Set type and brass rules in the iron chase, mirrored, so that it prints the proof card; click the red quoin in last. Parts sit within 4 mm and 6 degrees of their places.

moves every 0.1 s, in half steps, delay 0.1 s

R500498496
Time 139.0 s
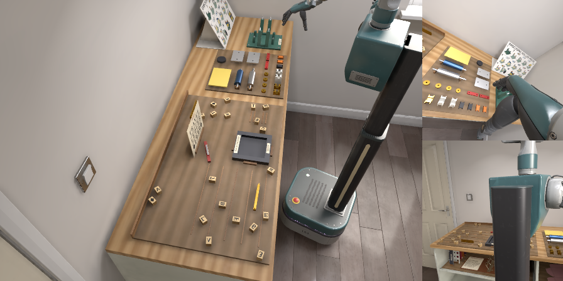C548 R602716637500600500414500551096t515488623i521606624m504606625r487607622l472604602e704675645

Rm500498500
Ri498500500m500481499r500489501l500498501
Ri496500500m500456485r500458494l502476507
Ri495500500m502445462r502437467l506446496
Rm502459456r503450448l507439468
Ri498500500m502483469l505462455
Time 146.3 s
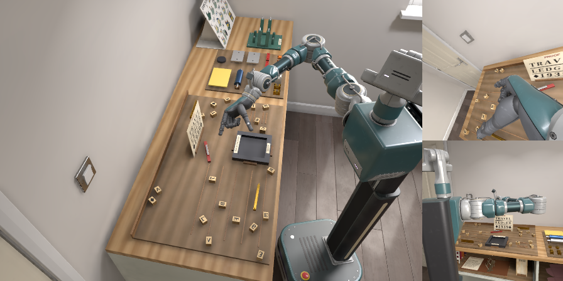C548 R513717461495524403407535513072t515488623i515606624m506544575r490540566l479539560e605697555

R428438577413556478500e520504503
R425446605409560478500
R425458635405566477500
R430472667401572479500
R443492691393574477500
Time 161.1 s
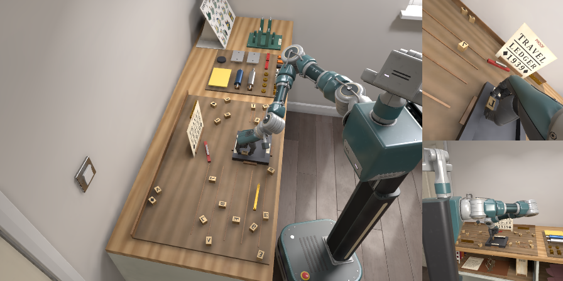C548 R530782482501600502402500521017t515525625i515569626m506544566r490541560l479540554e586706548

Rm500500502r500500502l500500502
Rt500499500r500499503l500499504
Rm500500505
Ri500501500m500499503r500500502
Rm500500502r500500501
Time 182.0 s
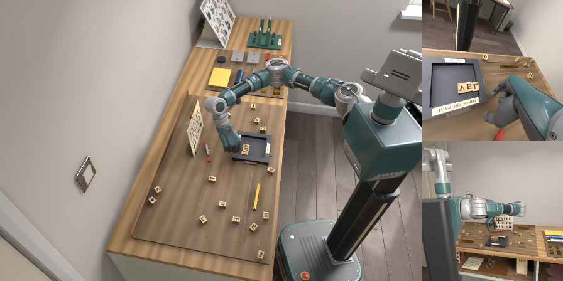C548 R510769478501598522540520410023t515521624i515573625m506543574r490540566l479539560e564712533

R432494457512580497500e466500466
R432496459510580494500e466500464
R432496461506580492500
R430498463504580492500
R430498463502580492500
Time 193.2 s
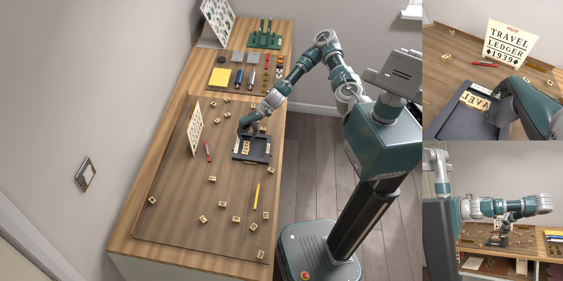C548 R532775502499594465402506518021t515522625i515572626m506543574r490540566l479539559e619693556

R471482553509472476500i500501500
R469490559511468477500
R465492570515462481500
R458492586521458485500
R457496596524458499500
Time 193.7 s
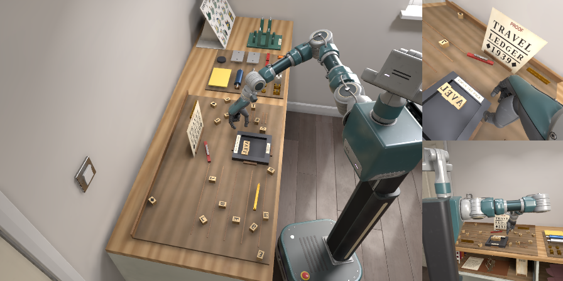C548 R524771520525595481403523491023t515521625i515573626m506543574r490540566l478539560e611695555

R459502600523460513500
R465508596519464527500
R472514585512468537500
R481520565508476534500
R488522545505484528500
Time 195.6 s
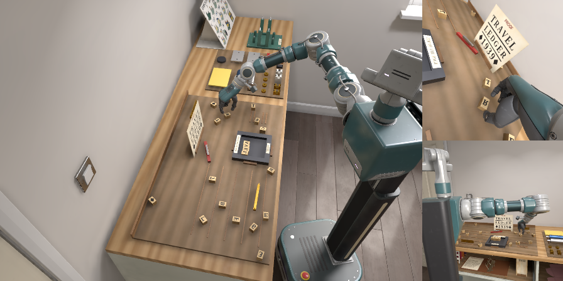C548 R514777547499600500408499462023t515521625i515573626m506543574r490540566l478539560e611695555

R503518486
R503524488500498498500
R502522494t500504500i500496500
Rt500506500i500494500
R504504498i500494500
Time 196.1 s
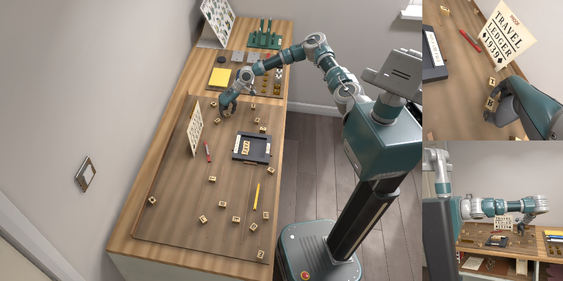C548 R514782545500600500408500460018t515524625i515570626m506543574r490540566l478539560e608697555

Rt500505500i500494500
Rt500501500i500498500
Rt500505499i500494499m500500499r500501498l501500498
Ri500494498m500500497r500500497
R502490496t501507498i501492498r500500497l501500497
R502476496500498500500m500500497r500500497
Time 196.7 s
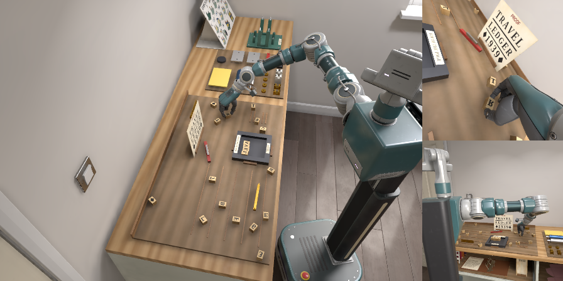C548 R514782545500600500408500460013t515527625i515566625m507544572r490540564l479540558e609696555

R502454492500492500500t500507499m500500497r500500497l500500498
R507442486500482500500m500500497l500500498
R515450471500458500500m500500497r500501498l500500498
R522466457500432500500
R524482449500418500500
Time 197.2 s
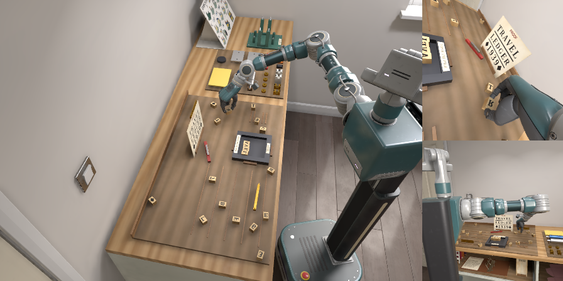C548 R516771542500600501419501442013t515527625i515565625m507544568r490540560l479540555e610695555

R525486447498414500500m500500499r500501499l500501499
R527490447498414500500
R529492445498414500500
R529494447500414500500
R529496447500414500500
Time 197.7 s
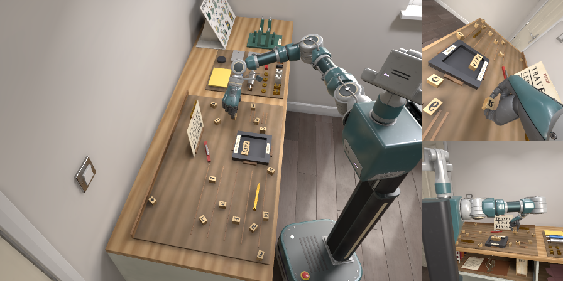C548 R522769528499600500481500402013t515527625i515566625m507544567r490542559l478541554e601700554

R527498447500414500500
R527498447500414498500
R527498447500414498500e445516479
R529498447500414500500e449510480
R529500447500414500500
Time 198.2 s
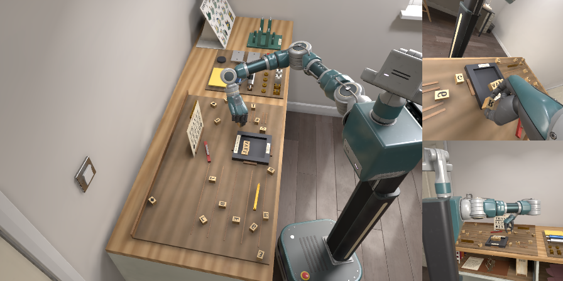C548 R528768515499600500555500416013t515527625i515566625m507544566r490542559l478541554e588704549

R528502449500416500500
R526504451500422500500
R524506457500430500500
R518514469500450498500
R511520481500470498500
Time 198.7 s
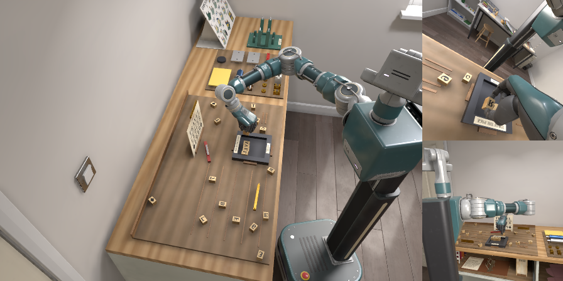C548 R535770504499600499596501471013t515527625i515566625m507544566r490542559l478541554e579707544

R506516490
R504506496500496500500
hold
hold
hold
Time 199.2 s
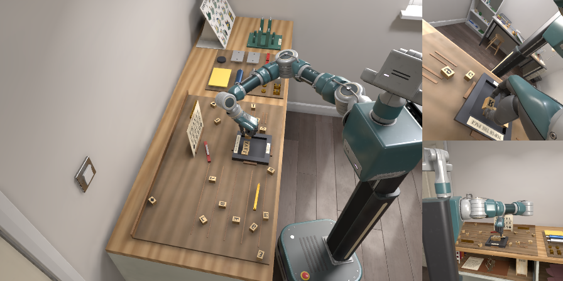C548 R535772502500600499598500479013t515527625i515566625m507544566r490542559l478541554e578708543

Rt501507498i500494499
hold
hold
R502500500
hold
hold
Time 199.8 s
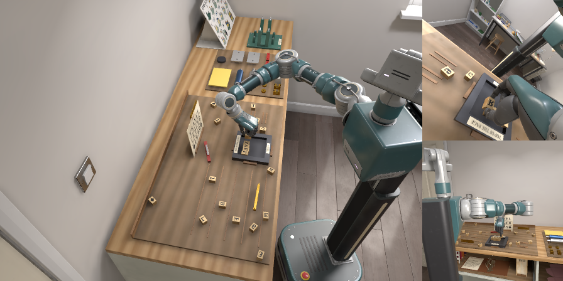C548 R535773502500600499598500479013t515527624i515566626m507544566r490542559l478541554e578708543

R502498498
R502500498
R502516496502500500500
R500532496504502500500
R500538496
R500530498
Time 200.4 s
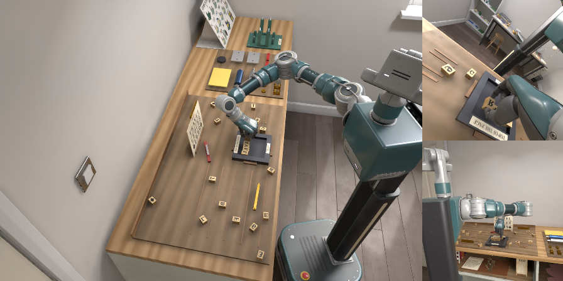C548 R535779502500600501598500478013t515527624i515566626m507544566r490542559l478541554e577710542

R502518496
R502508494
R502502494
R502500494t500505499i501494498
R502500496t500502500i500498500
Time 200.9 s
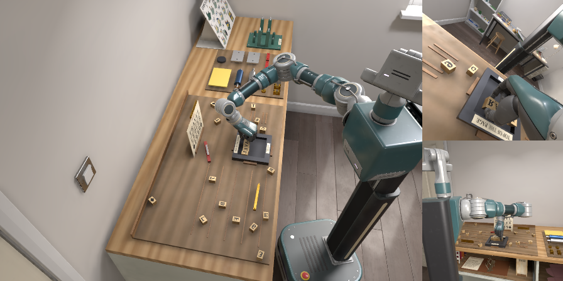C548 R535781501500600501598500478013t515527624i515566626m507544566r490542559l478541554e576711542

Rt500499500i500501500e498494500
Ri500502500
Rt500498500i500502500
Rt500498500i500503500
Rt500496500i500504500
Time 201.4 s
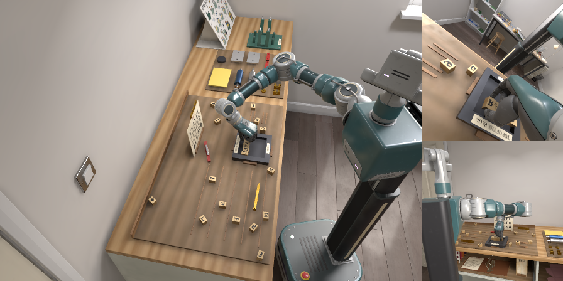C548 R535781501500600501598500478017t515524624i515569626m507544566r490542559l478541554e576711542

Rt500498500i500504500m500500502r500500502l500500502
Ri500502500m500500505r500499505
Rm500500506
Ri500499500m499500505r500499503l500500502
Rr500500502
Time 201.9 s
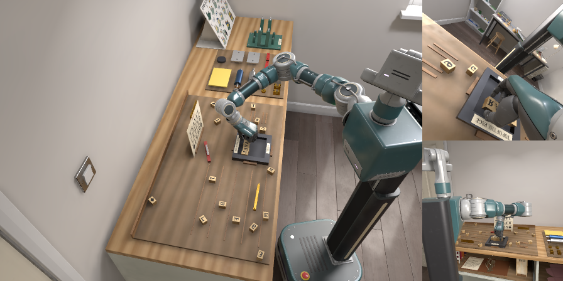C548 R535781501500600501598500478020t515523624i515572626m507543572r490540564l478541556e576711542

Rm500500502r500500502l500500502
hold
Rl501498502
R502498498
R502490498l500499501
R500478498500502500500
R496466506498512502500
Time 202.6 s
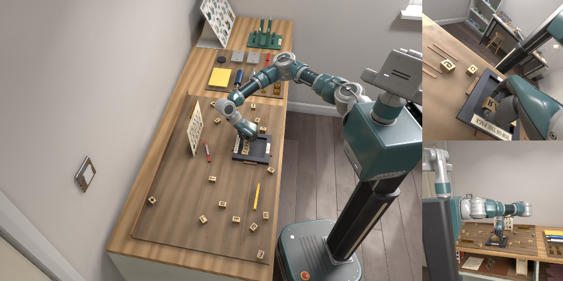C548 R535779501500600501598500478020t515523624i515572626m507543574r490540566l478539559e576710542

R487460515498528502500t500498500i500501500
R475466527496552502500l501500500
R464478536494572502500t500498500
R460488544494582506500
R460494546496584506500
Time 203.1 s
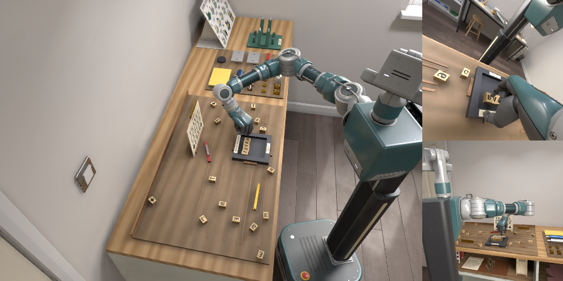C548 R526772510496600497571501429022t515521624i515573626m507543574r490540566l479539559e582707546

R460496544496584508500
R460496542496584508500
R460498542498584510500
R460500540500584510500
R460502540500584510500
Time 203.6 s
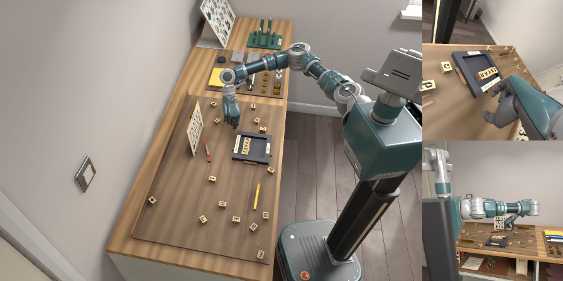C548 R515772522488599500503501400022t515521624i515573626m507543574r490540566l479539559e593704551

R460502540502584510500
R460504540504584508500
R460506538504582508500
R460510536506578508500
R465514530506570508500
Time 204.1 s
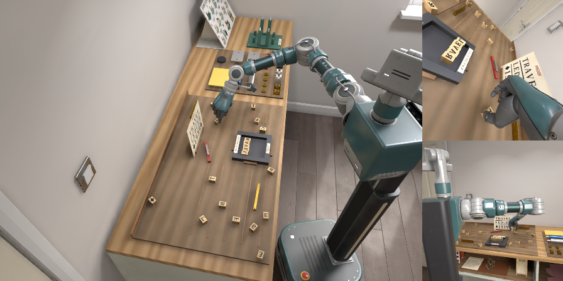C548 R505773532486598511441501419022t515521624i515573626m507543574r490540566l479539559e601700554

R473518521504552506500
R483520513504536504500
hold
R500502498502506502500
hold
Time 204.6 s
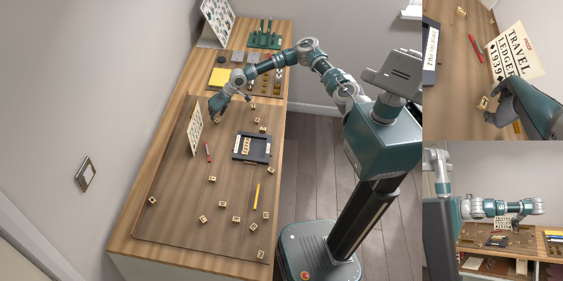C548 R500777536488598517420500439022t515521624i515573626m507543574r490540566l479539559e601701554

hold
hold
R504510492
R507520488502502500500
R507526488
R504524494t500503500i500495499
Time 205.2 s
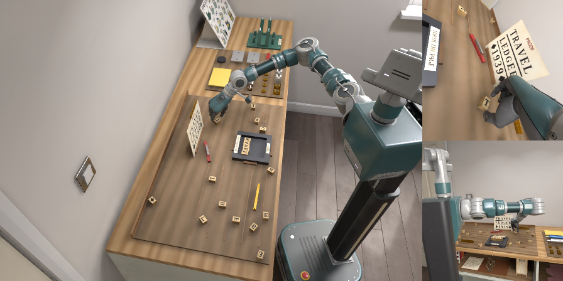C548 R501780535487598518420500440022t515521624i515573626m507543574r490540566l479539559e600701553

R502516496t500505500i500493499
Rt500505500i500494500
Rt500505500i500496500
Rt500504500i500497500
Rt500502499
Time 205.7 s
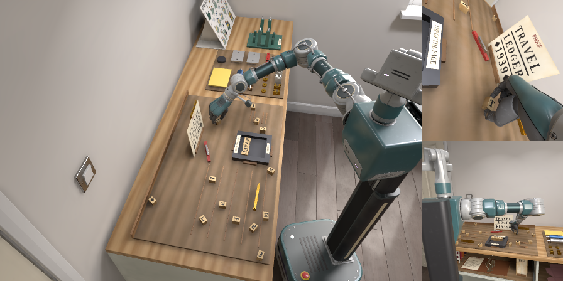C548 R501783535488598518420501440014t515526625i515567626m507543574r490540566l479539559e600702553

Rt501505499i501494499m500500497r500500498l500500498
Rr500500497
R502496498t501506499i501493498m500500497l500500497
R502488498t500506499m500500497r500500497
R504476496m500500497r500500497l500500498
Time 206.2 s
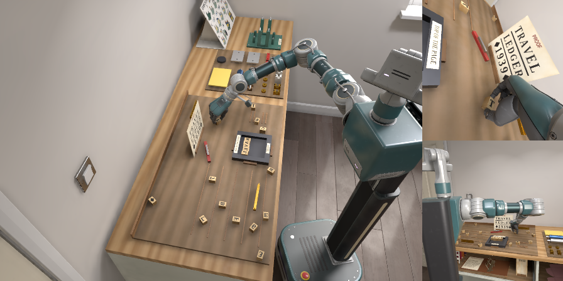C548 R501781535487598518420501440013t515526624i515565625m507544570r491540562l479539556e600702553

R508456492500504500500m500500497l500501498
R517442487500510500500
R533448472500522500500m500501498r499501498l500501499
R552466456500534500500
R563480447500542500500
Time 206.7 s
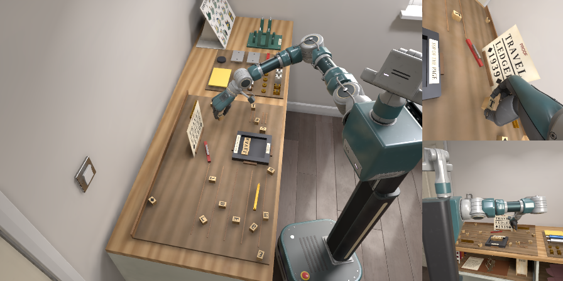C548 R507771530490598519412501452014t515526624i515565625m507544567r490541560l478540554e607696555

R567488443500546500500
R569494441500548498500
R573496439500552500500
R577498436500556500500
R575500438500554500500
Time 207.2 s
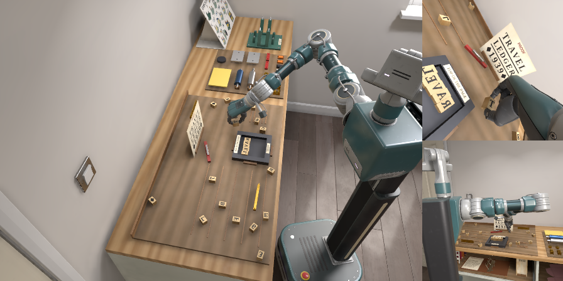C548 R526769515499598522400501494014t515526624i515565625m507545567r490541559l478540554e612693555

R565504445500548500500
R546514462500534500500
R529522477500522500500
R515518489
hold
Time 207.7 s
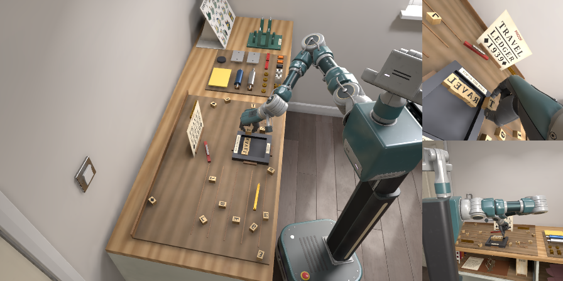C548 R536773507504598521402500521014t515526624i515565625m507545567r490541559l478540554e606698555

R502500498500500498500
hold
hold
R498504498500502500500
R496508498498504500500
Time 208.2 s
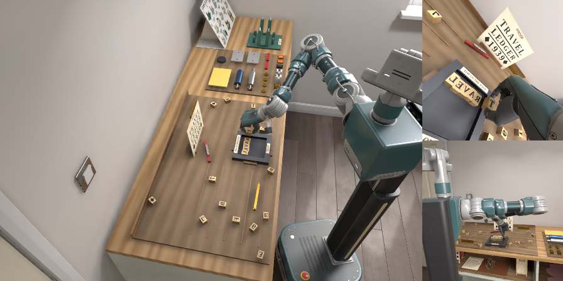C548 R536773507505598521402501522014t515526624i515565625m507545567r490541559l478540554e605698555

R498514498
R502516498
R502512494
R500506490
R500506492
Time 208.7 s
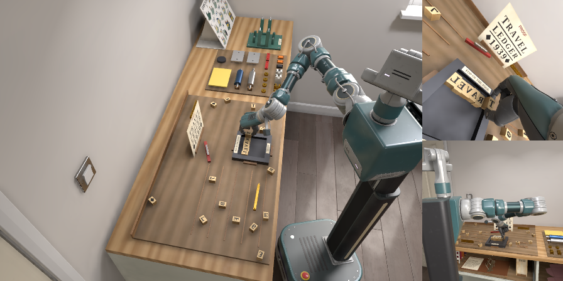C548 R535777506506598520403501523014t515526624i515565625m507545567r490541559l478540554e603700554

R502508496
R502514498
R502516500
R502516500
R502510498
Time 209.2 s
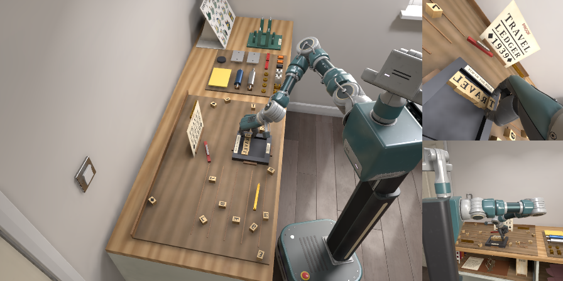C548 R535780506506598520403501523014t515526624i515565625m507545567r490541559l478540554e602701554

R502506498
hold
hold
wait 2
Rt501503499i500497499
Rt499500500i500499500
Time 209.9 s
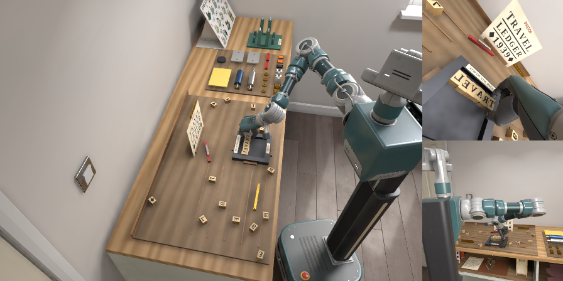C548 R535781506506598520403501523014t515526624i515565625m507545567r490541559l478540554e602702554

Rt500499500i500501500
R502498498t500498500i500502500
Rt500498500i500502500
Rt500497500i500503500
Rt500498500i500503500m500500502r500500502l500500502
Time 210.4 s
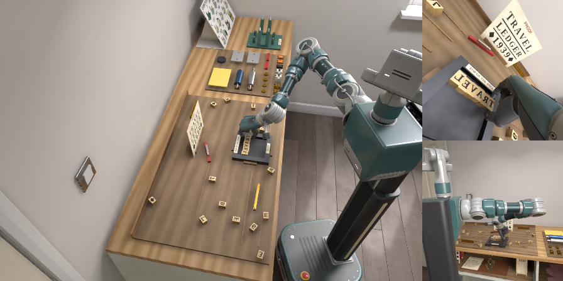C548 R535781506506598520403501523018t515523624i515568625m507545567r490541559l478540554e602702554

Ri500503500m500498504r500500503
Rm500499505r500500503l500500503
Rm499500505r500500503
R502494498
R502484498r500500502l501500501
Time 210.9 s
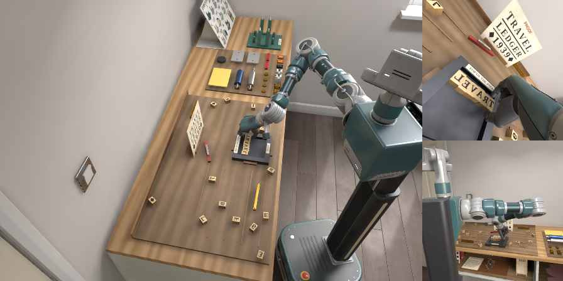C548 R535781506506598520403501523021t515522624i515571625m506544573r490541564l478540557e602701554

R502464498t501506500i500495500m500500501r500499502l501499502
R502440500m500500501
R497412512t500505500
R491390528t500501500i500499500
R480384549t500505499i500495499m500500499r500500499l500500499
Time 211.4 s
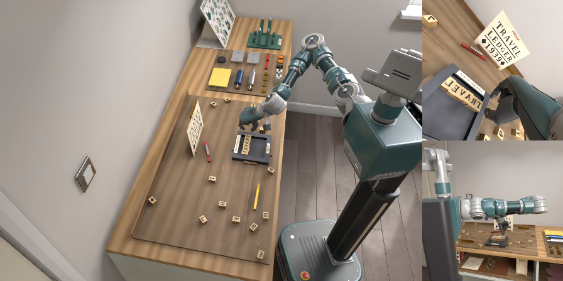C548 R534763509506598520403501523013t515527624i515567625m506543574r490540566l479539559e609695555

R469394569t500502500i500498500m500500501r500500501l500500501e554476505
R456410584498500498500t500502500i500498500m500500501r500501500l501500500
R445426594496500496500t500504499i500496499m500500498r500501498l501500498
R433444599496502492500t500501500i500499500m500501500r501500500l501500500
R419462598492504490500t500504499i500496499m500500499r500500499l500500499
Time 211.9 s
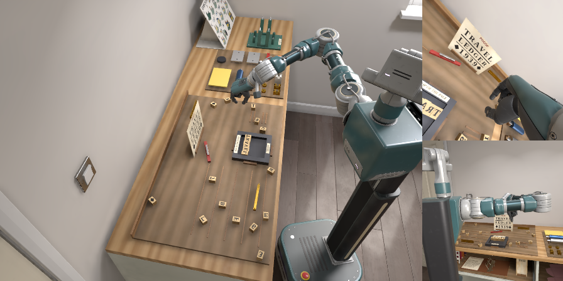C548 R520740533510598517403506524007t515532624i516563625m506544573r490540565l479539558e616692556

R408480592489506485500t500499500i500501500m500500501r500500501l500500501
R400494585483508481500t500498501m500500501l500500501
R400510573481508481500i499502501r500500501
R403526559479508485500
R408538550478508491500
